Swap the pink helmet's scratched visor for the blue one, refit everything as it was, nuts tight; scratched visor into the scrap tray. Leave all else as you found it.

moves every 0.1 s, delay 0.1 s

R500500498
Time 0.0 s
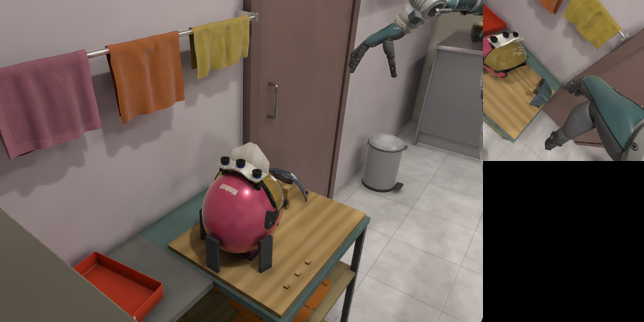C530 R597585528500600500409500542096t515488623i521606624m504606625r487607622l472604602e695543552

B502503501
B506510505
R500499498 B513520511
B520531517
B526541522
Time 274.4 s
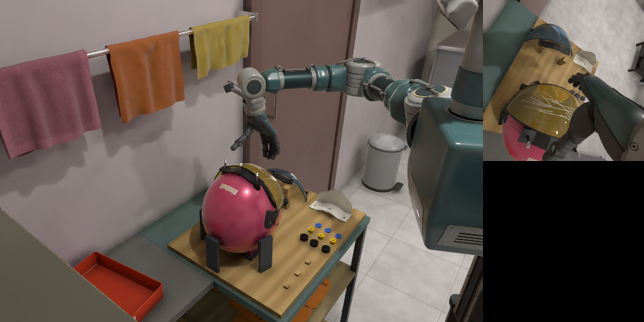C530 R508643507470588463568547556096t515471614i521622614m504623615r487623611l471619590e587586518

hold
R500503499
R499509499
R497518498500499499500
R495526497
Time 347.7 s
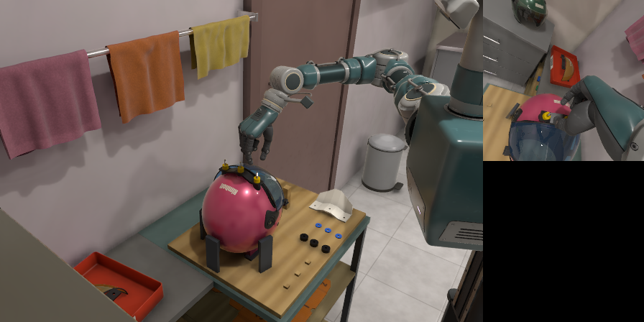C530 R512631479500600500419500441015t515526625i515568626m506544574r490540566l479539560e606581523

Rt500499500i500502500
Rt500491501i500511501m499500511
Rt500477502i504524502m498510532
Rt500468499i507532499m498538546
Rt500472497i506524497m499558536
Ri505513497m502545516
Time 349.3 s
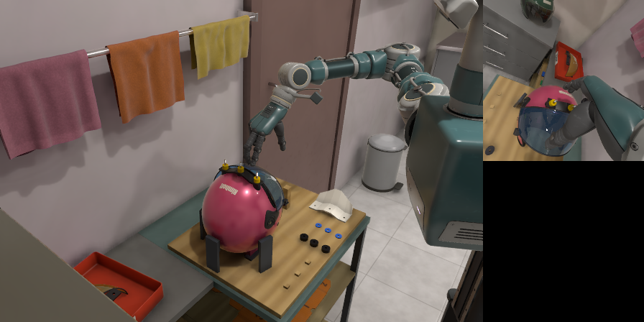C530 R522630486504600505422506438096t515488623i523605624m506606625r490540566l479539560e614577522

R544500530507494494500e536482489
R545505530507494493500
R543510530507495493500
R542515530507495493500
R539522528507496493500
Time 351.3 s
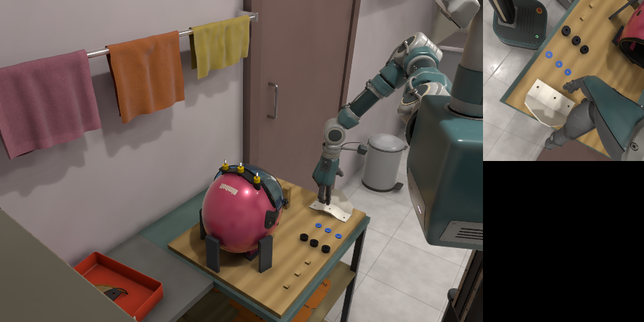C530 R583691533535583543447555435096t515488623i523605624m506606625r490540566l479539560e624571519

R500513498
R500506498
hold
R500500498
hold
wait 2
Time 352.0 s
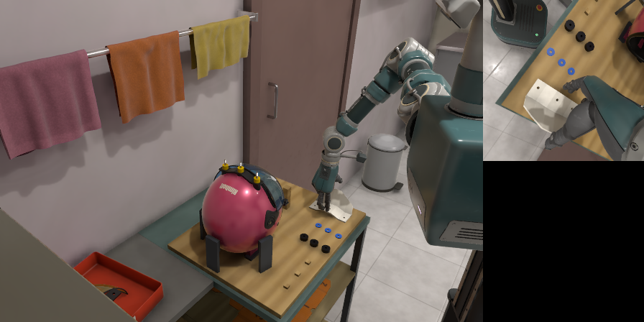C530 R583697533535583543447555436096t515488623i523605624m506606625r490540566l479539560e620575521

hold
R502503499
R503508500500499500500
R504515502500498500500
R504518503
R503516502
R502510501
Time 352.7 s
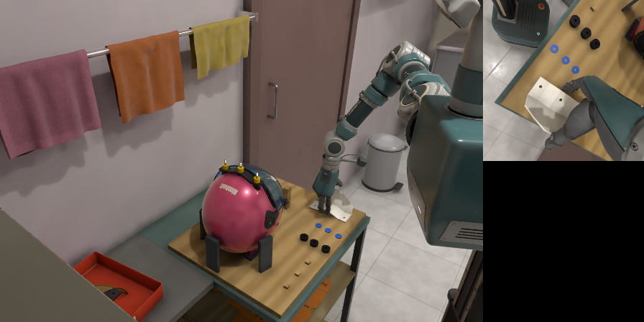C530 R584702534534583543449555434096t515488623i523605624m506606625r490540566l479539560e617578521

R501504500
hold
hold
Rt500506501i500495501m500495500
hold
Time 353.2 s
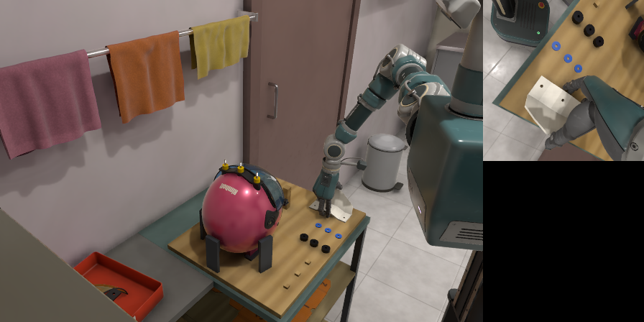C530 R584705534534584543448555434096t515488623i523605624m506605625r490540566l479539560e616579522

Rt500504501m500499500
Rt500507502i500498501m500499501r500500499l500500499
Rt500514503i500495502m500495501r500500497l500500498
R500500498t501518503i500492502m500493501l501500497
Ri500491502m500492500r500500497
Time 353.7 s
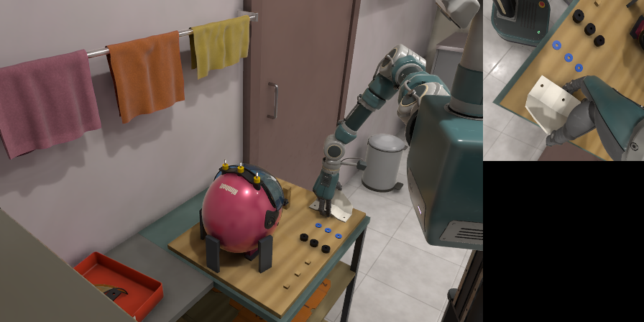C530 R585705534534583543448555435094t515494625i523602626m506602626r490540565l479539559e616579522

Rt501517502r500500497l501501497
Rr500500497
Rr500500497l500500498
Rr500500497l500500498
R501496498
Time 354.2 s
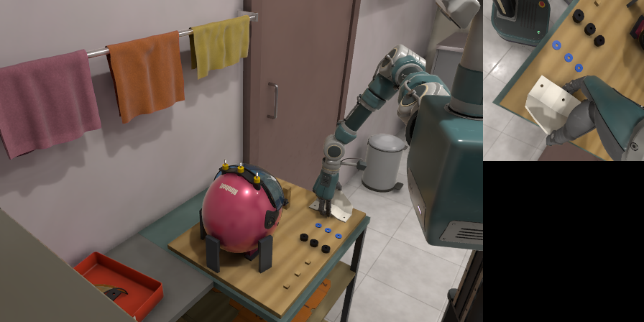C530 R585705534534583543449555435092t515494624i524601626m506601625r490540560l479540555e615579522

R501489498r500501498l500501498
R500478499
R499465498
R498456497i499492502r499501499l500501499
R494452496e524479491
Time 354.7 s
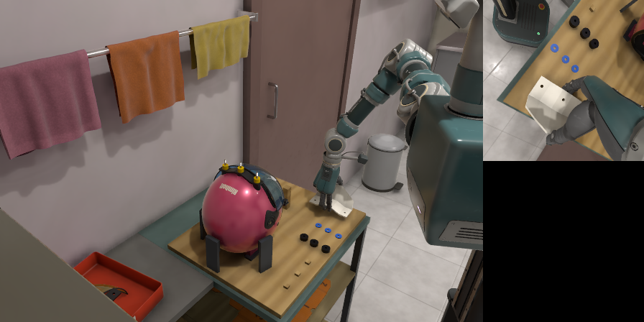C530 R584697534534583543448555435092t515494625i524601626m506601625r491540558l479540552e620574521

R488452495e522485491
R481452494r500501499l500501499
R475454493
R470455491
R467456491
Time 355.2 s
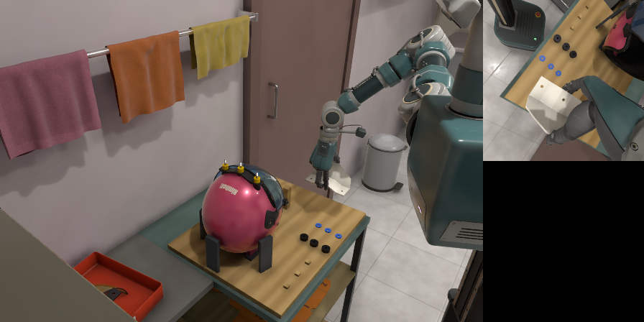C530 R577673532534583543448555435091t515495625i523601626m506601625r490542556l478542551e630565516

R466456490
R466456490500501500500
R467456490
R467457490
R466459488
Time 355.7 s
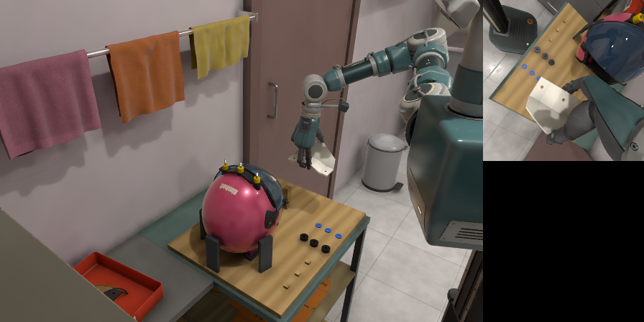C530 R560650528534583543448555435091t515495625i523601626m506601625r490542556l478542551e628567517

R464463486
R463467484
R462471481
R461476478500501500500
R461482475
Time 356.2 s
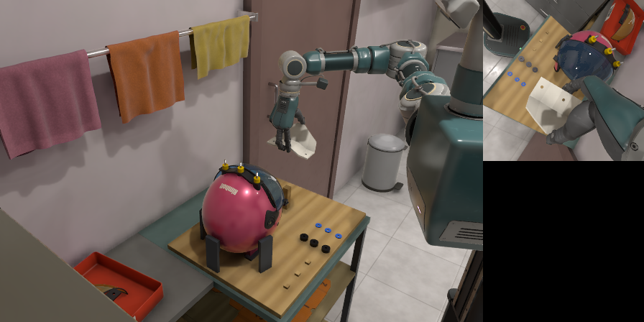C530 R541632521535583543448555435091t515495625i523601626m506601625r490542556l478542551e615576522

R461488474
R462492473e456517500
R464495473
R470497476
R480499482
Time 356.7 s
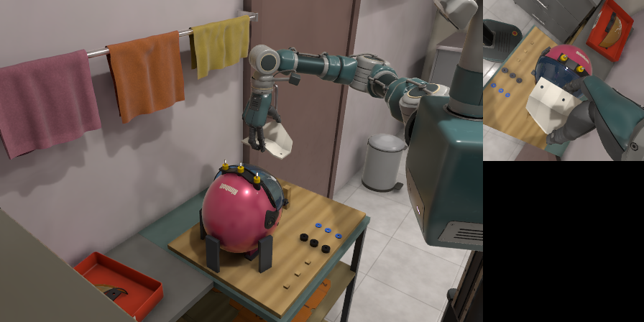C530 R520626509535584542447555435091t515495625i523601626m506601625r490542556l478542551e591586523

R489499490
R496499495
hold
hold
R496499493500500499500
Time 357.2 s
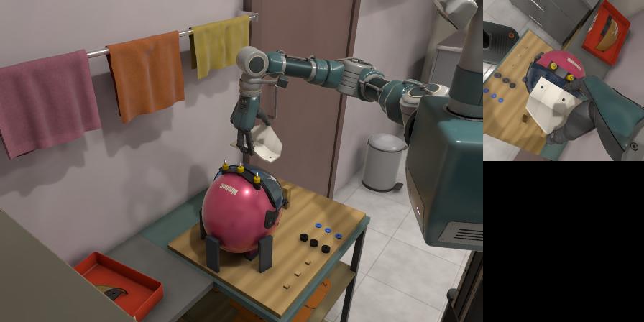C530 R514626504535583542447555435091t515495625i523601626m506601625r490542556l478542551e584588521

R491499487499501498500
R485499480498503497500
R482499476498503496500
R483502476498503496500
R485505479499503497500
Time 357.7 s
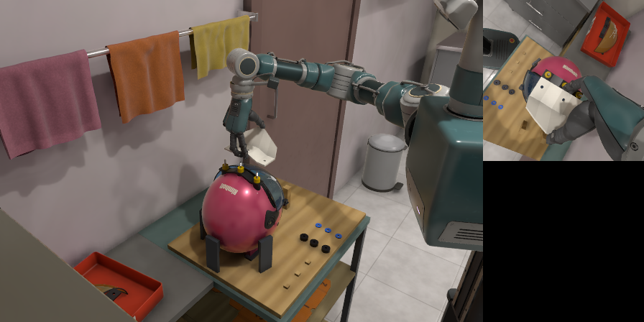C530 R509626497540583539447556436091t515495625i523601626m506601625r490542556l478542551e575590519

R491507487
R496507493
R500505497
R501502498
R501500498
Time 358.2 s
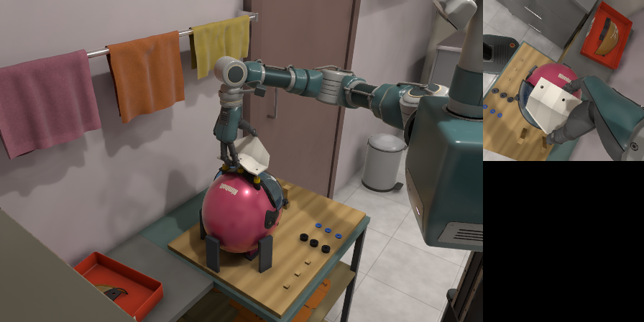C530 R504630492543582538447557437091t515495625i523601626m506601625r490542556l478542551e568593516

hold
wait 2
R501503499499500499500
R501506499
R501507499
R501506499t500515502i500491502m500492501r500501500
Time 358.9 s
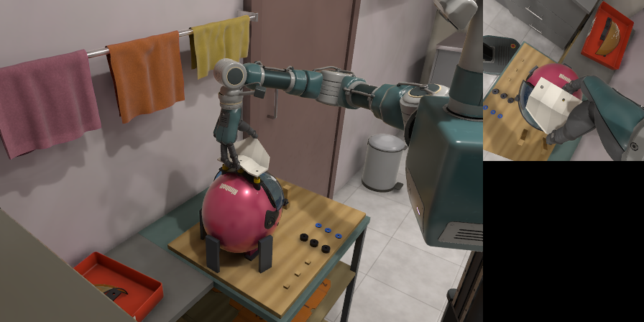C530 R504631492544582537448556436091t515495625i523601626m506601625r490542556l478542551e568593516

hold
hold
hold
R501502498
R501505498
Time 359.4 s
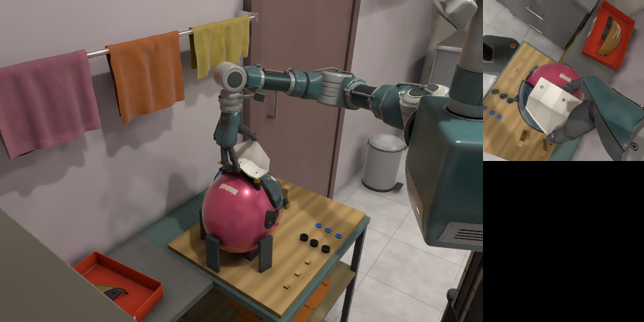C530 R504633492544582537448556436091t515495625i524601626m506601626r490543556l478542551e568594516

R501507499
R501506499
hold
hold
hold
Rt501512502i499494501m500495500
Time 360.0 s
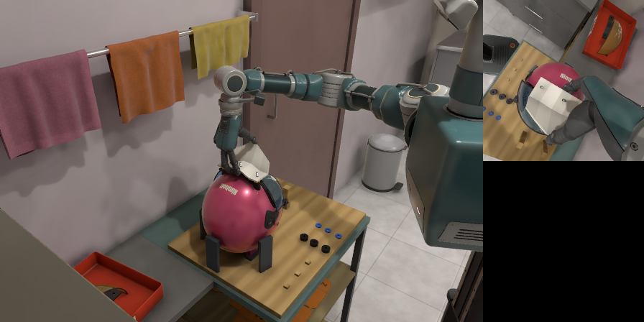C530 R504636492544582537448556436091t515494625i524600626m506600626r490543556l478542551e569595516

Rt500504501i500498500m500498500
Rt500499500i500501500m500501500
Rt500499500i500501500m500502500
Rt500499500i500502500m500502500
Rt500499499m500503500
Rt500498499i500502499m500503500
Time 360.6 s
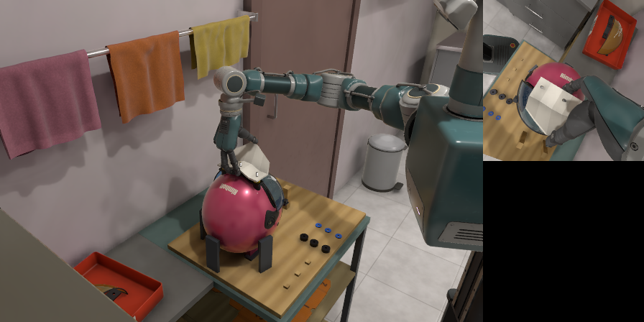C530 R504636492544582537448556436096t515491624i524602626m506602626r490543556l478542551e569595516

Rt500497499r500499502l500499501
Ri500502500m500502500l500498504
Rt500498500i500502500r500498506l501497504
Rr500499504l501499505
hold
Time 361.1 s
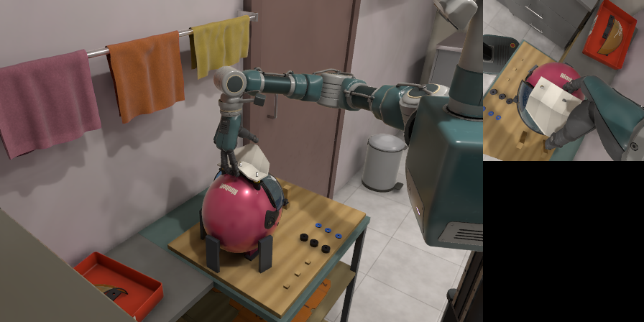C530 R504636492544582537448556436096t515488623i524605625m507606626r490541559l478540554e569595516

Ri500501500r500500502l500500503
Rr500500502
Rr500500502l500500502
Rr500500502
R501498498r500500502
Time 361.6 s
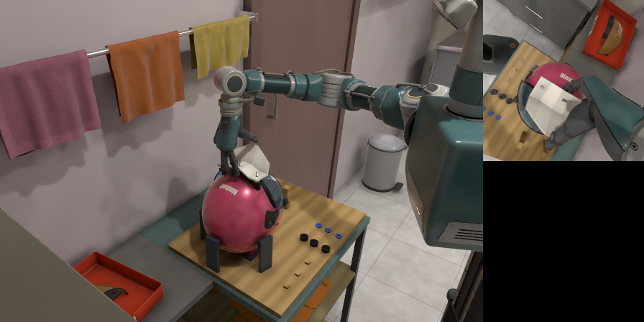C530 R504636492544582537448556436096t515488623i524605625m507606626r490541564l478539559e569595516

R500495498
R498490497
R496482495
R495476494
R495476495
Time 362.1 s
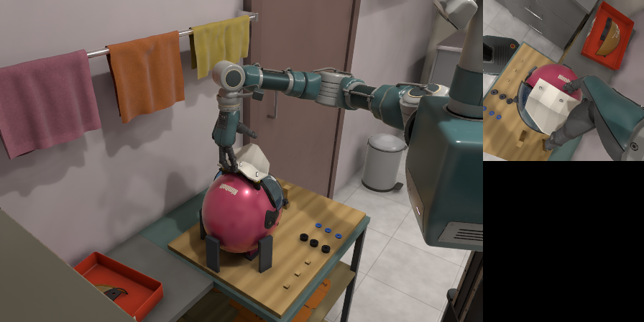C530 R503631491544582537448556436096t515488623i524604625m507606626r490541566l478540559e567594515

R496481496
R498489497
hold
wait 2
Rm500499500
Ri497501499m499482499
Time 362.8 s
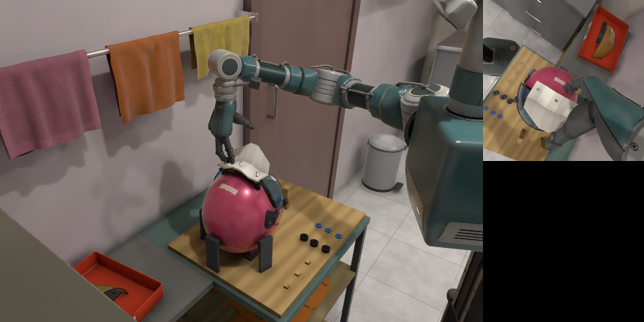C530 R501624490544582537448556436096t515488623i524604625m507606626r490541566l478540559e564592514

Ri494501499m498455486
Ri493502499m499444461
Rm501462454
Ri497503499m501485466
hold
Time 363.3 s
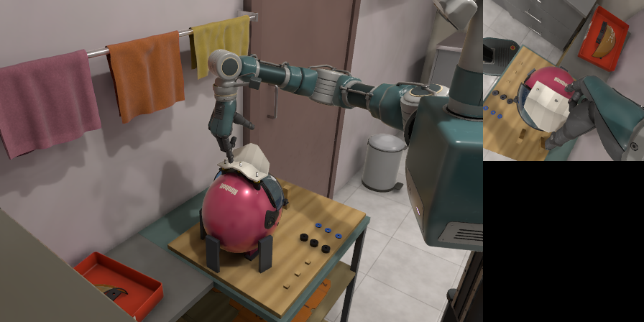C530 R501624490544582537448556436073t515488623i516604624m505547589r490541566l478540559e564592514

hold
hold
R504494497498500502500t500505501i500490501
R508491495496499504500t500511501i500485501
R515495491493498508500t500512501i500485496
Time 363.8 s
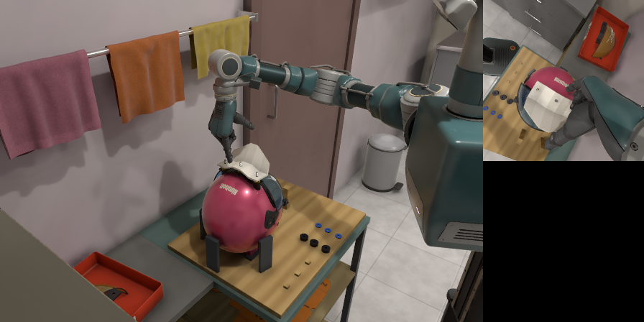C530 R501624489543583536447555435069t515489623i515602625m506544575r490541566l478540559e564592514

R521502487489496511500t500511499i500487488
R525506485487495513500t500511493i501488484
R525506484487495513500t500512485i501490488
R524507484487496513500t501510484i502490494
R525508484486496513500t501510489i501492498
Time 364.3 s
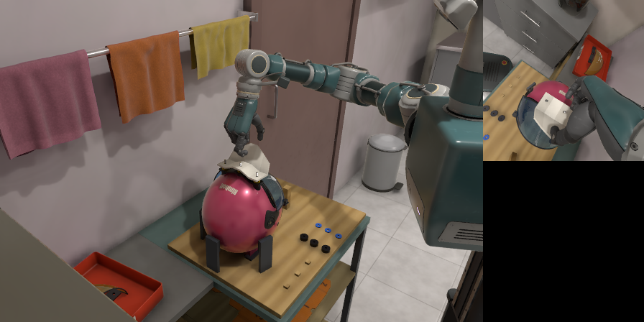C530 R510625483524594522444533424035t515510617i516577609m506544575r490541566l478540559e582592521

R529509486486495513500t501511496
R535511488487494512500t500502499m500500499
R542514494491494509500t500500499i500499500
R548518500494494506500t500502499
R549523507497494503500
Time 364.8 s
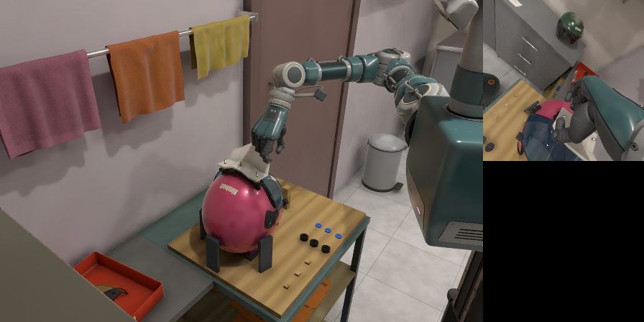C530 R525630476503600503448504415022t516520607i517569607m506544574r490541566l478540559e611578523

R546527511499494501500t501504500
R539532515500494500500t500501500i500497500e525482490
R534537518500495499500t501504499i501494498m500500498r500500498l501500498
R527541521500496499500t500501500i500499500m500500501r500500501l501499500
R522545522500497500500i499503501
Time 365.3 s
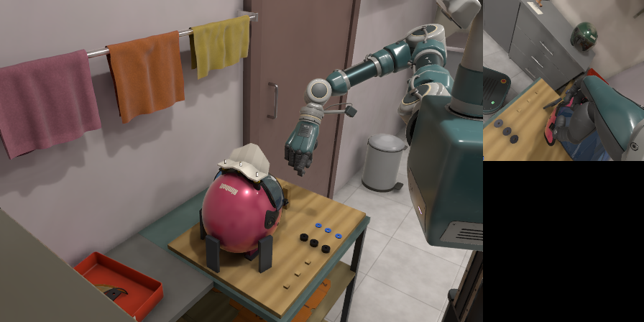C530 R547645483500600500456500410015t517525606i517566607m506544573r490541565l479540559e628564517

R517546522500497500500i499504501
R515546522501497500500
R513546522501497500500
R514547522500497500500
R514547523
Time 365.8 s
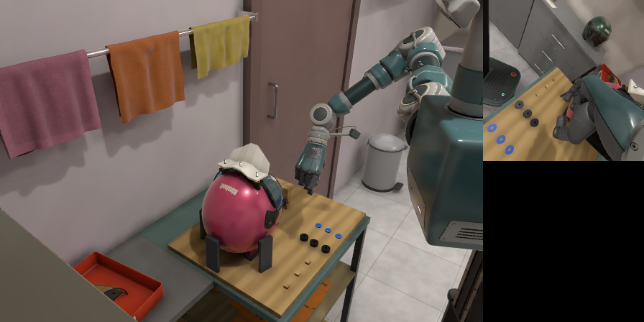C530 R557669495500600500461500408017t517525606i517569608m506544575r490540566l479539559e624568519

R514547523501498500500
R514546523501497500500
R514546522501497500500
R514544521501498500500
R513540519501498500500
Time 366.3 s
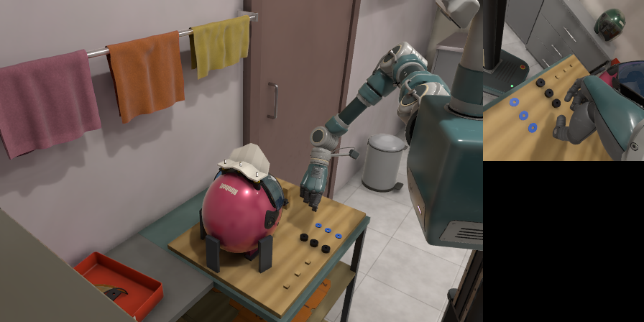C530 R564693507500600499465500406017t517525606i517569608m506544575r490540566l479539559e615579522

R509530515
R506519509
R503508504
R502502500
hold
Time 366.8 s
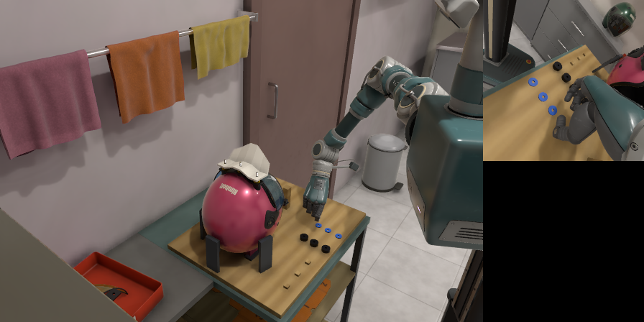C530 R568707514500600500467500406017t517525606i517569608m506544575r490540566l479539559e608588522

R500499498500499500500
hold
R500499499
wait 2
R501504498
R501510496
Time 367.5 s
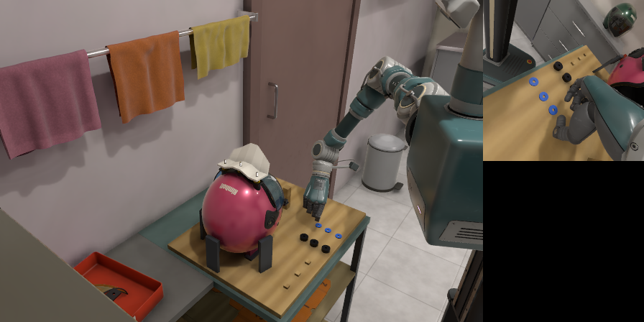C530 R568707514500600500468500405017t517525606i517569608m506544575r490540566l479539559e608588522

R501518495
R500522496
R500520497
R500514499
R501506499
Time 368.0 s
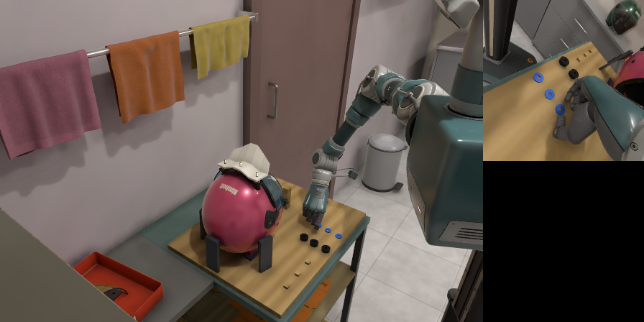C530 R568715513500600500468500405017t517525606i517569608m506544575r490540566l479539559e604594522

hold
R501501499i500500501
hold
Rt501502500i500498501
Rt501505501i501496501
hold
Ri500495500
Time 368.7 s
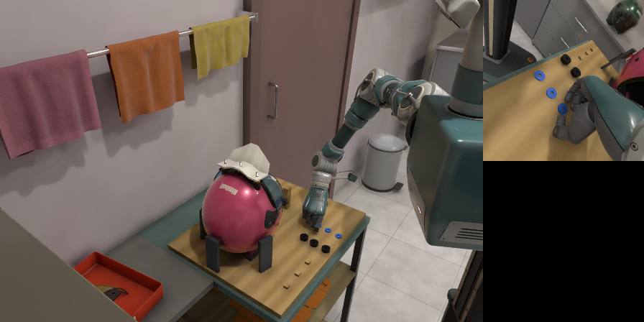C530 R568717512500600500468500405015t517526606i517568607m506544575r490540566l479539559e603596522

Ri500495500
Rt500502500
Rt500502500i500496501
Rt500503500i500495501
Rt501504500
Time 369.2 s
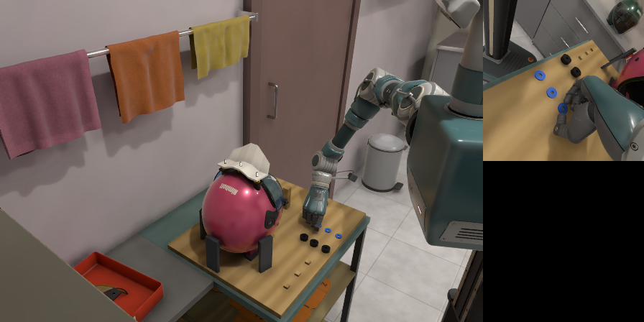C530 R568717513500600500468500405009t517529607i518563608m506543574r490540566l479539559e603595522

Ri500498500
Rt501501499i501498499m500500499r500500499
Rt501503498i501496498m500500497r500500497l500501498
Rl500500497
Rm500500497r500500497l501500497
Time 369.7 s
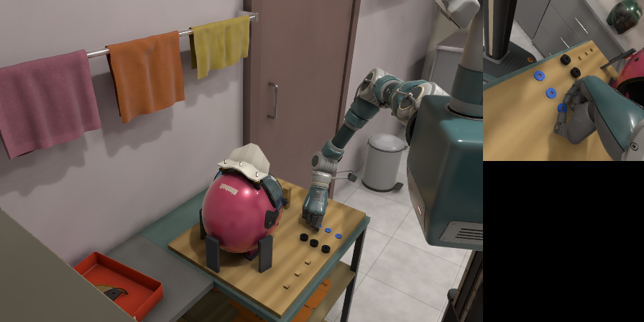C530 R568717512500600500468500405007t518531606i518562607m506544572r490541564l479539558e603596522

Rt500503499m500500497r500500497l501500498
Rm500500497r500500497l500501498
hold
R501500500m500500497r500500497l500501498
R501494500
R501484499m500500497r499501498l500501498
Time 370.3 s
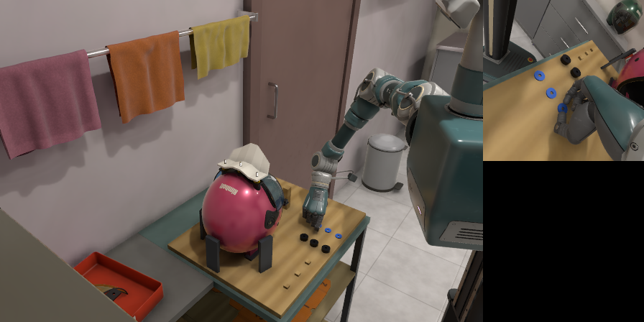C530 R568717512500600500468500405007t518531606i518562607m506544568r491540560l479540554e603596522

R499468496
R497456492
R493450485500499500500i500495498m500501499r500501499
R489449479500498500500
R486449476500497500500
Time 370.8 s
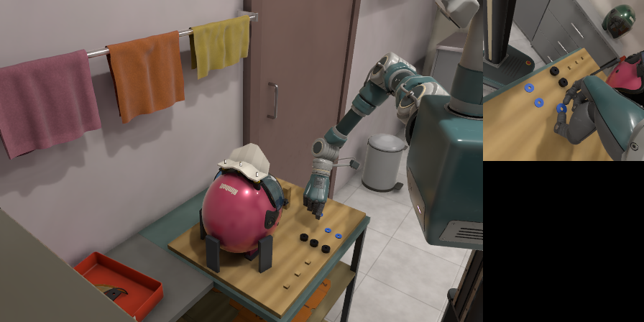C530 R567701510500600500468500405007t518531607i518562608m506544565r490541558l479541552e611583522

R486450476500497500500
R486451476499497500500
R486451475499498500500
R485450475499498500500
R486450475500497500500
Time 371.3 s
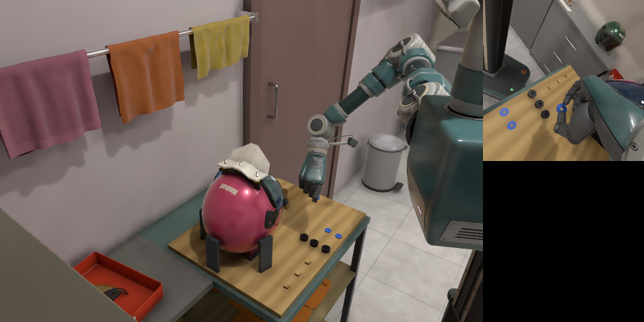C530 R559675498500600500473500404007t518531607i518562608m506545564r490542558l479541552e621571520

R486451475500497500500
R486451475500497500500
R483452476499497500500
R479453477499497500500
R473456478499496499500
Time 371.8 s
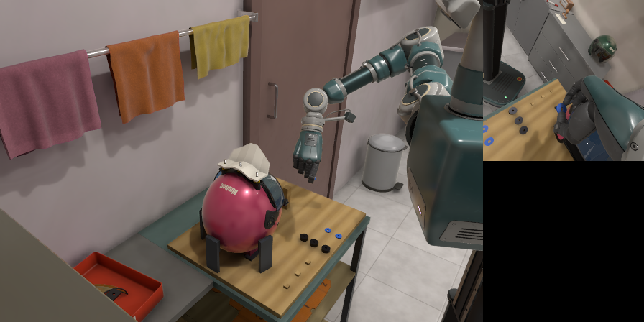C530 R551650486500600501478501403007t518531607i518562608m506545564r490542558l479541552e625566518

R466460480500495500500
R458468483500494500500
R453474487500493500500
R449482495500492500500
R447489503500493500500e441533500
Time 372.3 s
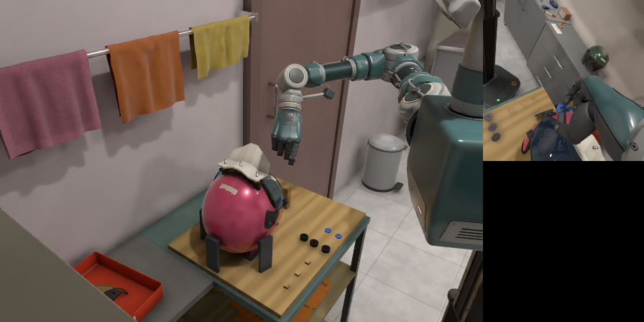C530 R532631477500600500487500401007t518531607i518562608m506545564r490542558l479541552e609579523

R448497514500494500500
R451502522500494500500
R455506528501494500500
R456507529501494501500
R457507529501495501500
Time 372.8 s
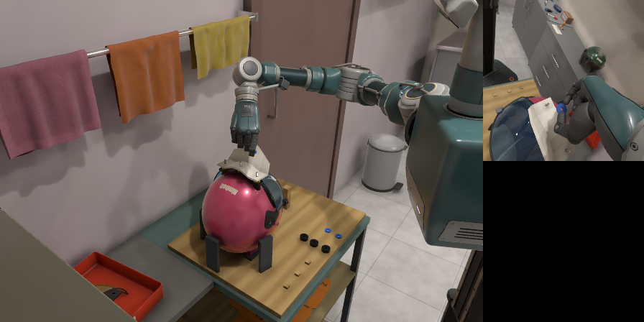C530 R506630486501600499498499400007t518531607i518562608m506545564r490542558l479541552e581593520

R461508526501496501500
R474510518501497501500
R488511509
R498508503
R501504501
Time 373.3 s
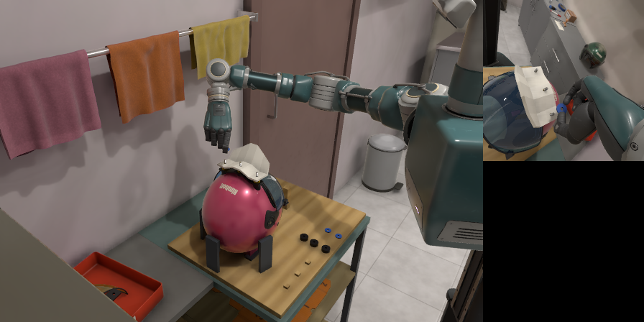C530 R489635497500600499505499400007t518531607i518562608m506545564r490542558l479541552e564596513

hold
hold
hold
hold
R500506498e498498500
R500513497e498502499
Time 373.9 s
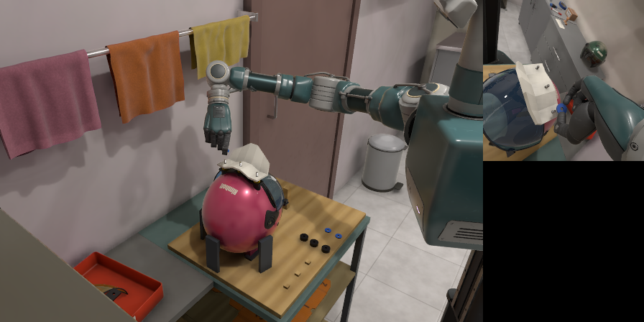C530 R489636498500600500505500400007t518531607i518562608m506545564r490542558l479541552e564597513

R500516497
R501514497
R501511498
R501507499
R501503499
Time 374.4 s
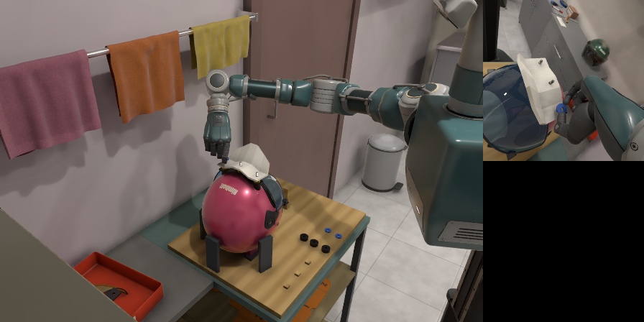C530 R489643497500600500505500400007t518531607i518562608m506545564r490542558l479541552e564599513

R501501498
hold
hold
R501501499t499504498i501495498
R501504499
R501505498
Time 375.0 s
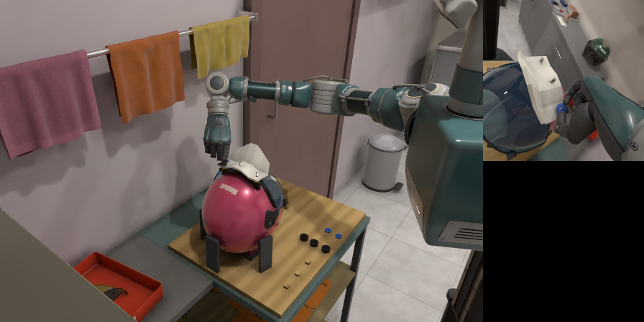C530 R489644497500600500505500400007t517531607i518562608m506545564r490542558l479541552e564599513

R501505498
hold
hold
hold
Rt500502499i500498499
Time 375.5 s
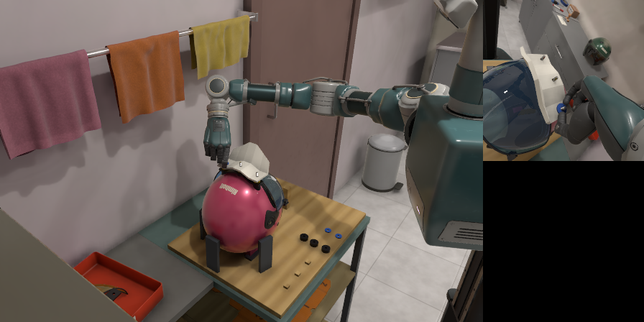C530 R489646497500600500505500400007t517531607i518562608m506545564r490542558l479541552e564600512

Rt501500500i500499500
Rt500499500i500501500
Rt500498500i500502500
Rt500497501i500503500
Rt500497500i500504500
Rt500495500i499508500m500499504r500500502l500499502
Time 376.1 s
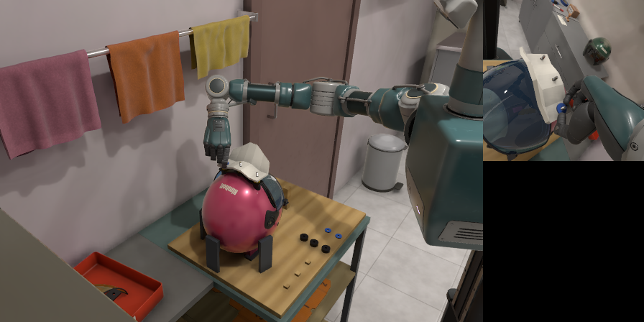C530 R489646497500600500505500400010t517529607i518563608m506545564r490542558l479541552e564600512

Rt500497499i499507500m500500506r500500504l500499504
Ri499506500m500499507r500499503l500499503
Ri499503500m500500505r500500502
Rm500500504r500500502l500500502
Rr500500502
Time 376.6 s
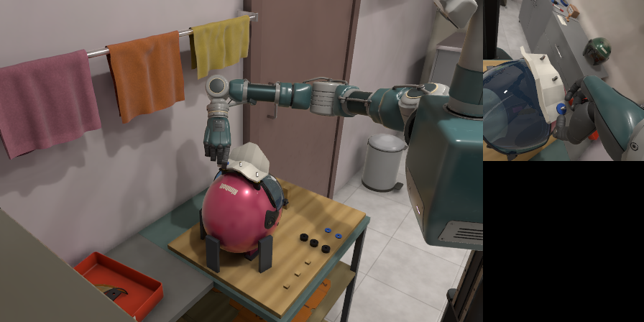C530 R489646497500600500505500400018t517525606i517572607m506543572r490541561l478540556e564600512

R501495499i500499500r500500502
R502489499r500500502l501500502
R502480499r500500502
R502471498i500498500
R505468495r500499501l500499501
